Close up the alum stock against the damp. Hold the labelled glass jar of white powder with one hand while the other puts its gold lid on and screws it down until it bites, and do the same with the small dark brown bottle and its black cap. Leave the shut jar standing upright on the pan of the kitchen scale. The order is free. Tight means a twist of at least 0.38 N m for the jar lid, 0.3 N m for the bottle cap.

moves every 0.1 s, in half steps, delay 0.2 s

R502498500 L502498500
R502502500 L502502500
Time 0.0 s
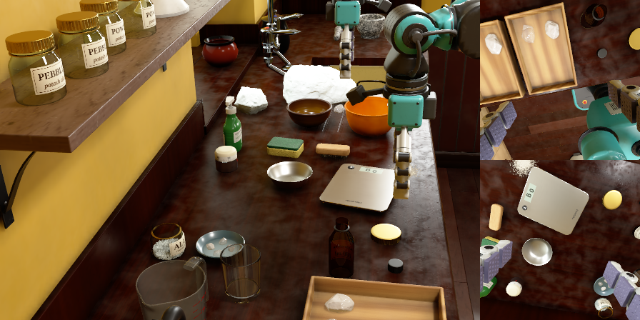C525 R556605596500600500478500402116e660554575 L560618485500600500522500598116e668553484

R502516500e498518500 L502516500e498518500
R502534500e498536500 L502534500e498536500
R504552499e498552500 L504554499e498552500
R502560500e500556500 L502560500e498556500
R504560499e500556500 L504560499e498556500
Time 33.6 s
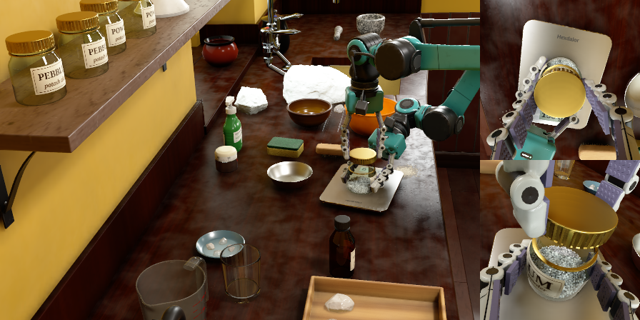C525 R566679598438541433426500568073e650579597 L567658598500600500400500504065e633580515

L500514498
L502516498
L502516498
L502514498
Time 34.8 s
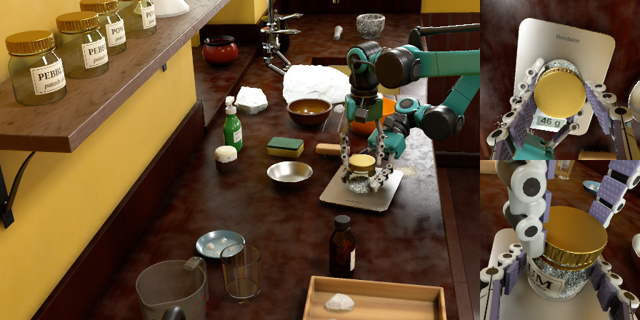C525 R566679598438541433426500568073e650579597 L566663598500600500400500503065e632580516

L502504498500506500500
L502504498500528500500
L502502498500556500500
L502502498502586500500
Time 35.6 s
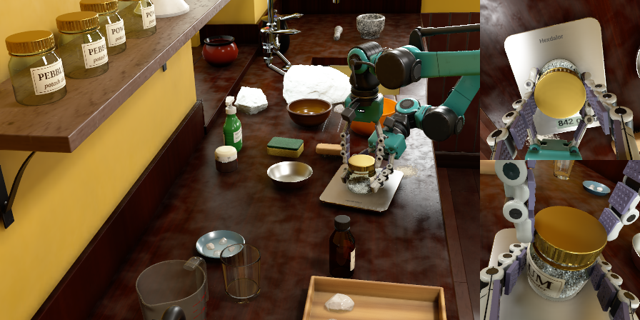C525 R566679598438541433427500568073e650579598 L567663598499600501418499557065e632580516

L502500498500628498500
L502498498498628498500
L502500498498628500500
L502498498498628500500
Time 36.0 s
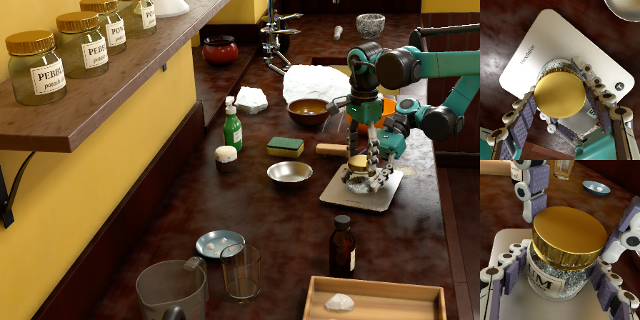C525 R566679598438541433427501568073e649579598 L566663598500600501476499597065e632580515

L501498496498628500500
L501500496498628500500
L501500496498626500500
L502498498498626500500
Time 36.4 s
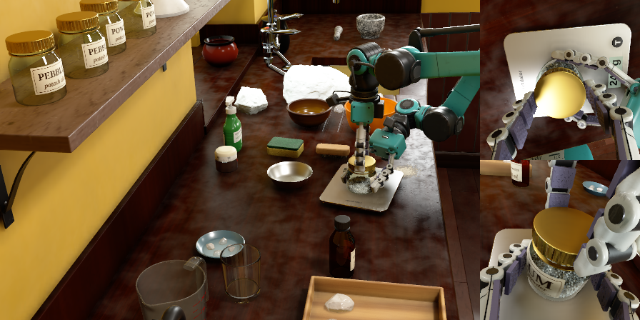C525 R566679598438540433427501568073e649579598 L567664598500600501539499592065e632580515

L502498498498626500500
L500498498498628502500
L502500498500628502500
L502500498500626502500
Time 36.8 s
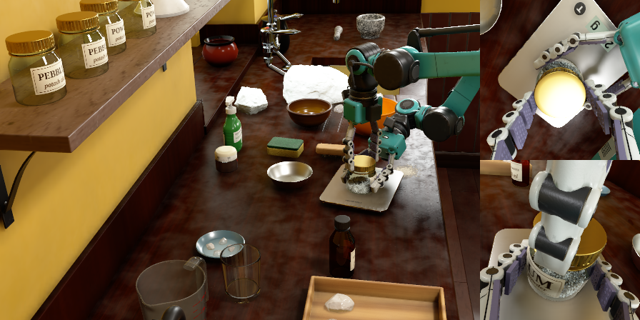C525 R566679598438540433427500568073e649579598 L566664598501600500594499535065e632580516

L501500496500626502500
L502498498500626502500
L502498498500628502500
L502500498500626502500
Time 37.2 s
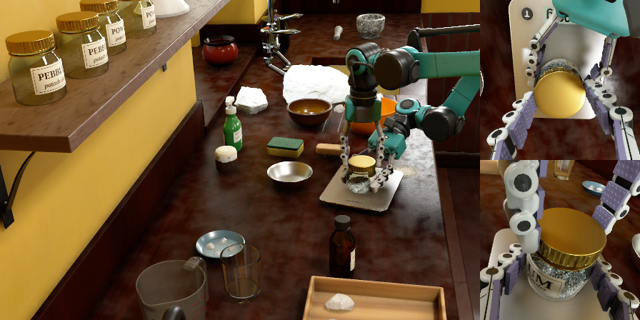C525 R566679598438541433427500568073e649579598 L566664598501600500596499473065e632580516

L502500498500620502500
L502500498500610500500
L502498498500596500500
L502498498500580500500
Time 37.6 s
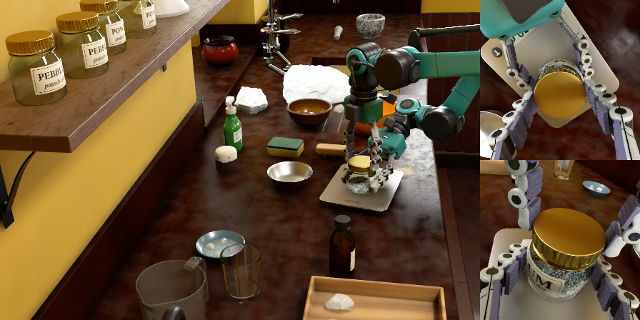C525 R566679598438541433427500568073e649579598 L566664598500600500556500417065e632580516

L502498498500562500500
L502500498500548500500
L502500498500530500500
hold
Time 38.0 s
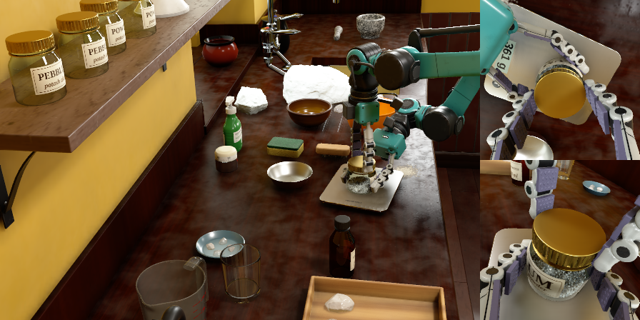C525 R566679598438541433427500568073e650579598 L566664598500600499514499401065e632580516

hold
hold
hold
L502498498500512500500
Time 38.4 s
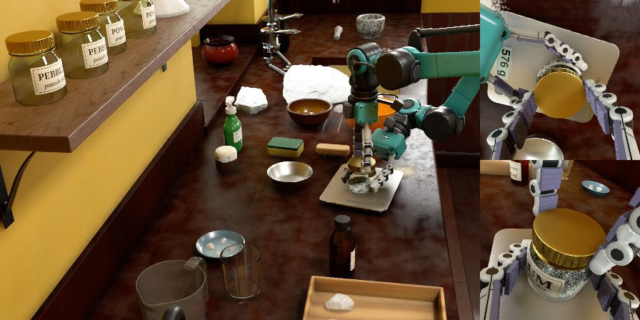C525 R566679598438541433427500568073e650579597 L567664598500600499505499400065e632580516

L502498498500524500500
L502498498500532500500
L501498496500534500500
L499498496
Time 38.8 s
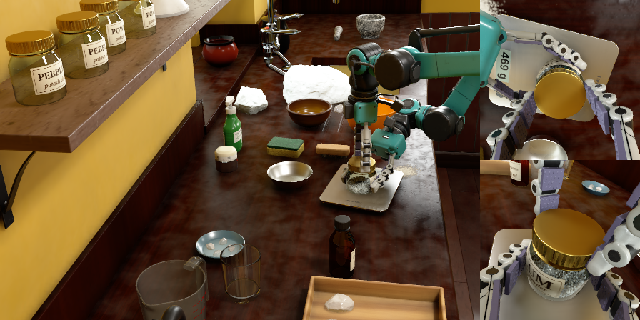C525 R566679598438541433427500568073e650579597 L567664598500600499496499400065e632580516

L499498496500514500500
hold
hold
hold
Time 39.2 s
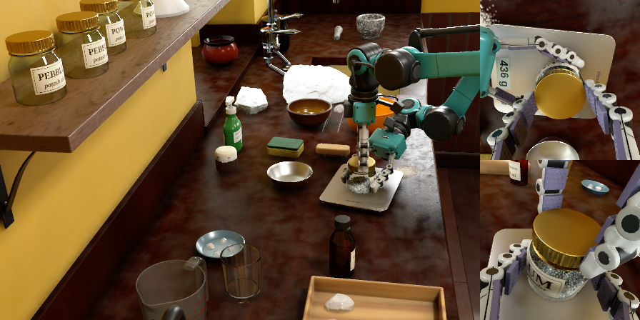C525 R566679598437541434427500569073e650578597 L567664598500600500486500401065e632580516

L502496498500500500500
hold
hold
hold
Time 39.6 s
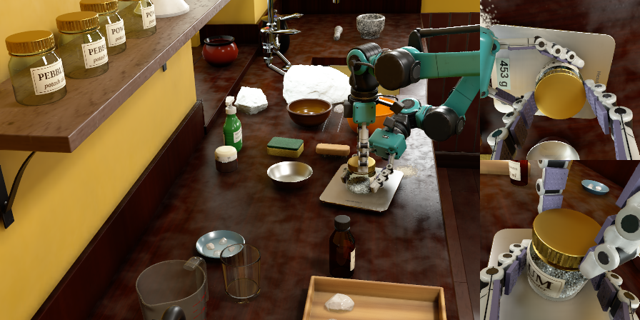C525 R566679598438541434427500569073e650578597 L567664598500600500486500401065e632580516

R502498498500498502520 L502496498500502500523
hold
R502498498
hold
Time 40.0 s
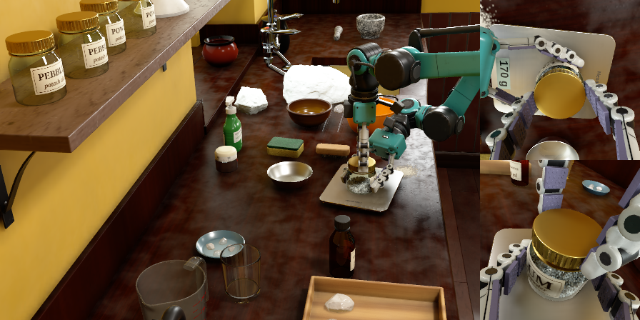C525 R566679598438541433427500568090e649579598 L567664598500600500486500401084e632580516

R504496499 L502494498
R509492503 L502488498500502500500
R516488512 L501478496
R526480524 L505462491
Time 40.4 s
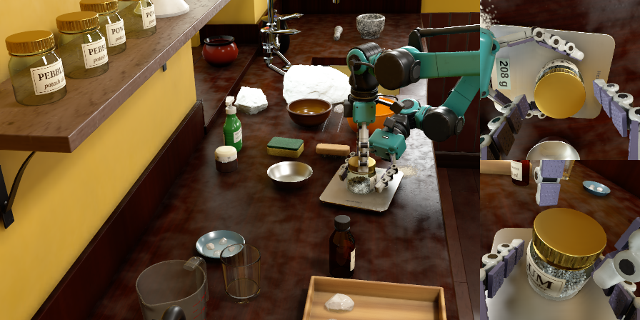C525 R566679598438541433426500568094e650579598 L567664598500600499486499401088e632580516

R536474537 L512448486
R548466549 L517436481
R556460556 L522432476
R556460558 L526432472
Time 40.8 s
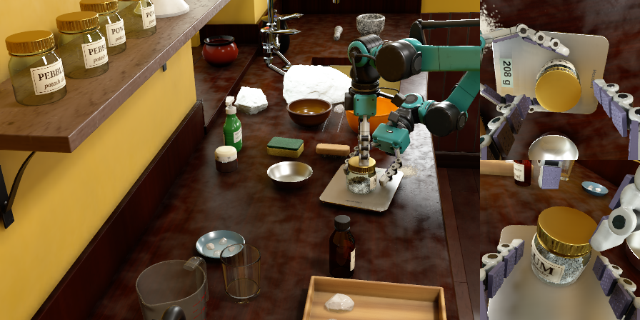C525 R571675604438541433427500568093e654577597 L568657597500600499485499401088e634579514

R551464553 L526438472
R539472540 L522450476
R526480526 L516464483
L509480491
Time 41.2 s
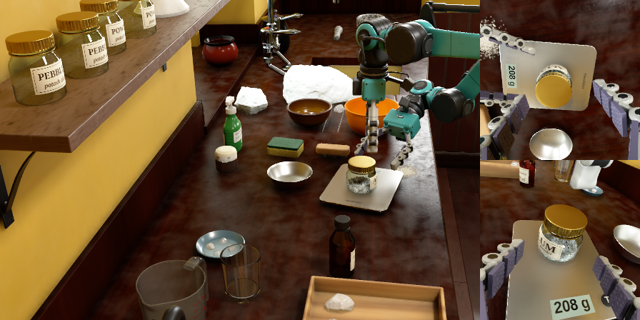C525 R579670612438541433427500568093e659576596 L571647593500600500485500401088e637576510

L505490493
hold
R502496498
hold
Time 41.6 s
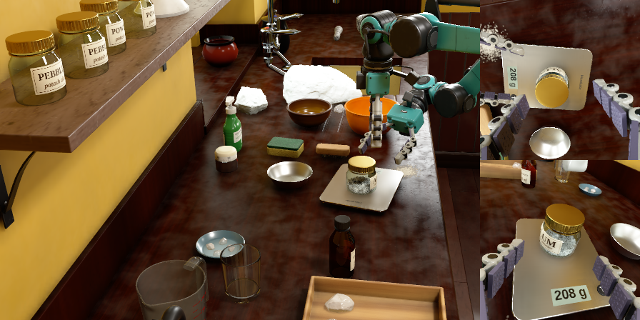C525 R581669614438541433426500568093e660575596 L573644592500600499485499401088e639575508

hold
hold
hold
R501496496
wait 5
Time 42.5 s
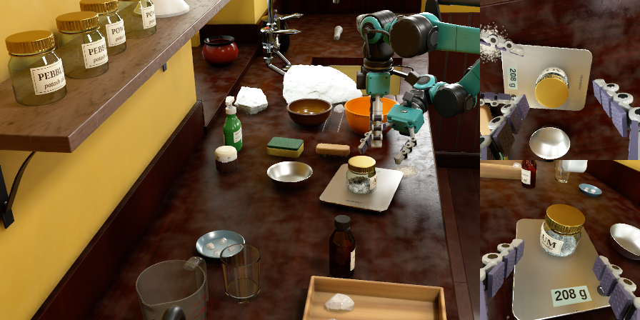C525 R581669614438541433426500568094e661575596 L573644592500600499485499401088e639575508

hold
hold
hold
hold
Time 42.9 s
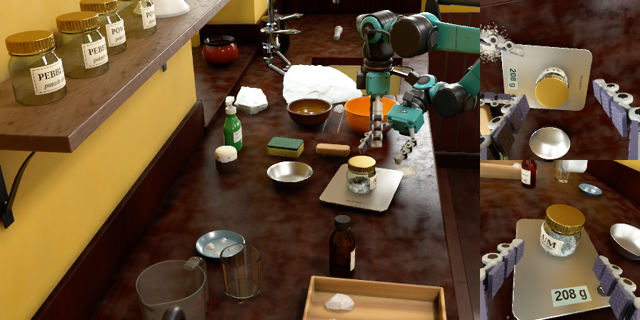C525 R581669614438541433426500568094e660575596 L573644592500600499485499401088e639575508

hold
hold
hold
hold
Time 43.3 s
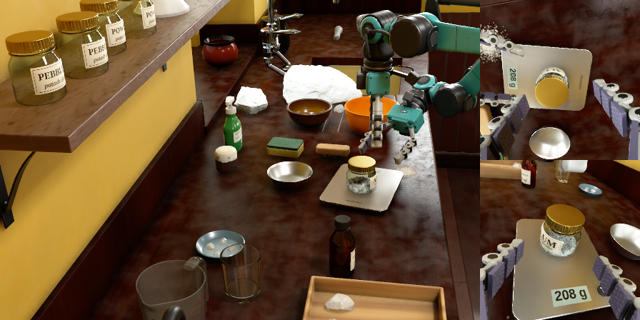C525 R581669614438541433426500568094e660575596 L573644592500600499485499401088e639575508

done
